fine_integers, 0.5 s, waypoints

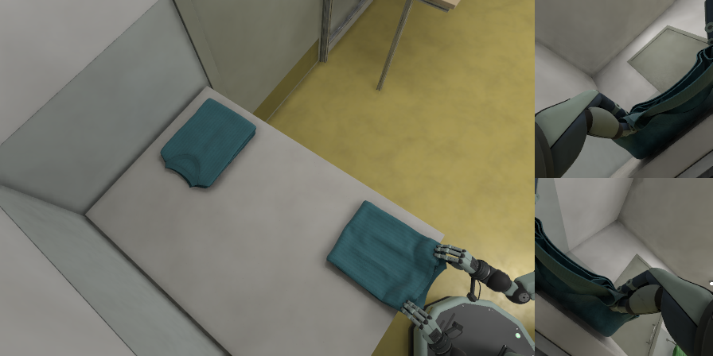R 509 -84 56, 92 22 -32, 33 0 94, 3, tips 13 28 107, 20 45 106, 3 44 107, -11 41 103. L 501 107 57, 93 -19 -32, -32 -1 -95, 3, tips 12 -28 106, 16 -44 106, 3 -43 106, -11 -40 103. Base. Camera 758 299 1154, 31 -22 -93, -77 -63 -11
50922,-8395,5604,13735,16027,12274,337,1321,2836,10670,2021,4511,10630,342,4355,10689,-1109,4072,10349,50122,10669,5654,-13882,15749,-12044,287,1245,-2810,10616,1577,-4390,10590,297,-4324,10628,-1113,-3968,10313,0,0,0

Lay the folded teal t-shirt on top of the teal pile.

56222,-8032,19832,18381,19929,8466,0,1435,5609,9663,1672,3209,10068,400,3486,10247,-1052,3837,10244,55402,10517,19814,-18508,19665,-8328,0,1526,-5316,9713,1645,-2940,9998,368,-3632,10255,-1068,-3804,10239,1,-6,-2
